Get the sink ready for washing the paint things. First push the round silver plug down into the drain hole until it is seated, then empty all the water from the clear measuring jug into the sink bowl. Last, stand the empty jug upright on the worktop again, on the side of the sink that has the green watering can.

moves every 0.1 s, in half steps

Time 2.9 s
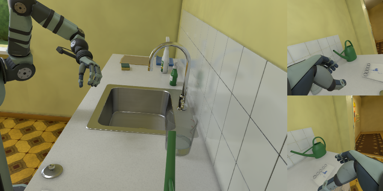C525 R382569380585549517518502402081t513490603i518589604m503590605r489590602e277540374 L452584441495577436424539553038t512486605i518435605m503435605r490435602e387521483

L477562442522526481500
L473564439522526481500
L468562435522528481500e508518461
L462562434520528480500e499518458
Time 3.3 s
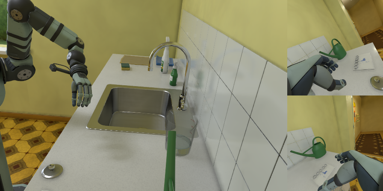C525 R382569379585549517518503402081t513490603i518589604m503590605r489590602e277540374 L447598428495587450442538572038t512486605i518435605m503435605r490435602e390525473

L456562433520526480500e489524443
L451564427522526479500
L449562423522526481500e475526440
L449562425520526482500e482518464
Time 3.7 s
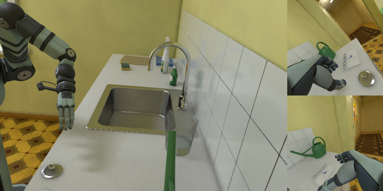C525 R382569379585549517518503402081t513490603i518589604m503590605r489590602e277540374 L437611413500594465463533587038t512486605i518435605m503435605r490435602e386530461

L452558429518524482500e490510479
L459548444516520484500e496508486
L471532461511514489500e501504494
L484518480505508493500e504504498
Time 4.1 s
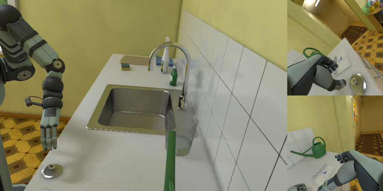C525 R382569379585549517518503402081t513490603i518589604m503590605r489590602e277540374 L430621403505596474478526594038t512486605i518435605m503435605r490435602e384532458

L493506493e504502500
hold
L500496502500500500500
hold
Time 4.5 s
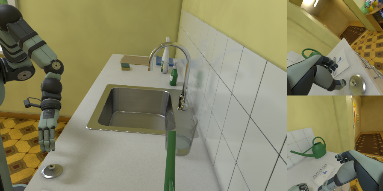C525 R382569379585549517518502402081t513490603i518589604m503590605r489590602e277540374 L429621402506597475479526594038t512486605i518435605m503435605r490435602e384532458

hold
L500508502
L502522502e529506505
L502542502e542514501
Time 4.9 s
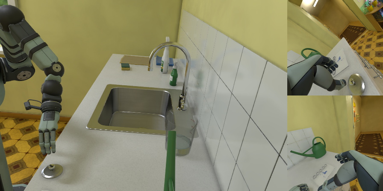C525 R382569379585549517518503402081t513490603i518589604m503590605r489590602e277540374 L430624402506597475479526594038t512486605i518435605m503435605r490435602e386532458

L502558502
L500562500
L500554498
L500542498
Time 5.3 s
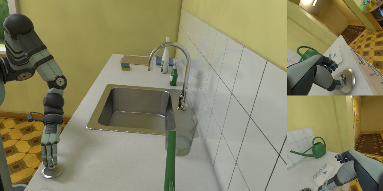C525 R382569379585549517518503402081t513490603i518589604m503590605r489590602e277540374 L430636401506597475478526594038t512486605i518435605m503435605r490435602e394538455

L500534498
L498520500
L498508502
hold
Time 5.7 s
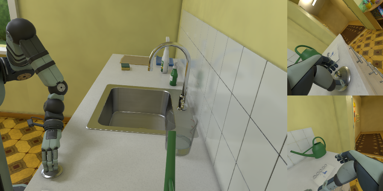C525 R382569379585549517518502402081t513490603i518589604m503590605r489590602e277540374 L430640401506597475478526594038t512486604i518435605m503435605r490435602e397542453

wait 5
L498496502t500498500i500502500m500502500r500502500
Lt500495500i500505500m500504500r500505500
Lm500504500r500505500
Lt500495500i500505500m500504500r500505500
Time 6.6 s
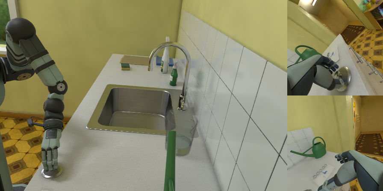C525 R382569379585549517518503402081t513490603i518589604m503590605r489590602e277540374 L430640401506597475478526594031t512482605i518439605m504438605r490439602e397541453

L500500502t500496500i500505500m500504500r500505500
Lt500496500i500505500m500504500r500505500
Lt500496500i500505500m500504500r500505500
Lt500495500i500505500m500504500r500505500
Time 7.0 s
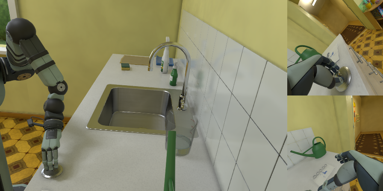C525 R382569379585549517518503402081t513490603i518589604m503590605r489590602e277540374 L430640401506597475478526594021t513478605i518445605m504443605r490445602e397541453

Li500505500m500505500r500505500
Lt500495500i500505500m500505500r500505500
Lt500500499i500505500m500499500r500505500
Li500505500m500499500r500505500
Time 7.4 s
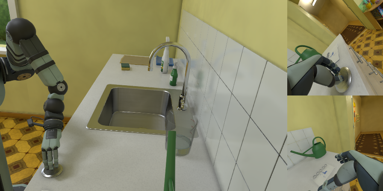C525 R382569379585549517518503402081t513490603i518589604m503590605r489590602e277540374 L430640401506597475478526594015t513475605i518451606m503445606r490451602e397541453

Lt500497499i500501499m500502499
Lt501491498i500502498m500504499
Lt501488498i500503499m500504499
Li500503499
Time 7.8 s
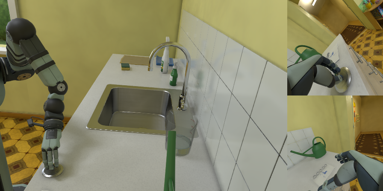C525 R382569379585549517518503402081t513490603i518589604m503590605r489590602e277540374 L430640401506597475478526594012t513473604i518452605m503445606r490454602e397542453

Lt500492498i499504499m500505499
Lm500506498
Lt499493498m500507498r500501500
hold
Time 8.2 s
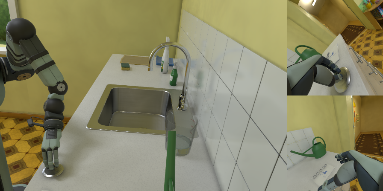C525 R382569379585549517518503402081t513490603i518589604m503590605r489590602e277540374 L430640401506597475478526594008t514470604i517455604m503446606r489454602e397542453

hold
L503482508500496500500t499492497i500503499r500501499
L508464517500492500500m501507497
L518446536500486500500t499491497r500501500
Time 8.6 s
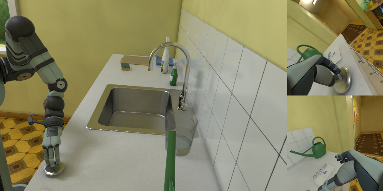C525 R382569379585549517518503402081t513490603i518589604m503590605r489590602e277540374 L431637402506597475476526594007t514470604i517456604m503446606r489455602e395539455

L529440557500480500500
L543452576500476500500
L553472591500476500500
L557490596500476500500t498490497
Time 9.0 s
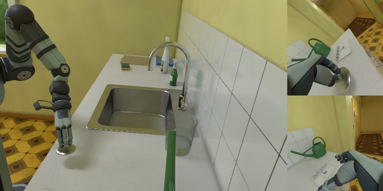C525 R382569379585549517518502402081t513490603i518589604m503590605r489590602e277540374 L439627416510597476462526589007t514471604i517456604m503446606r489456602e394531464

L559496598500476500500
L557498596500478500500e533496543
L555496598500478500500m501507497
L553496599500476500500
